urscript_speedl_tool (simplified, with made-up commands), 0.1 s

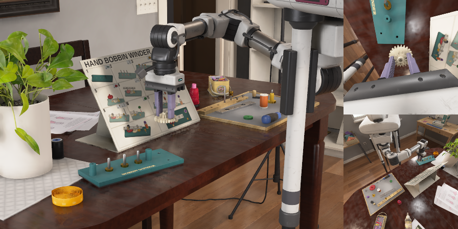R -24 453 1611, 0 100 1, -79 -1 62, 32. Base. Camera 583, 0 27 96, 100 1 0

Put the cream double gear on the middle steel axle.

speedl(in_tool([0.235, 0.009, 0.049, -0.01, 0.00, -0.38]), a=5)
rq_move(252)
set_base([0.000, 0.000, 0.00])
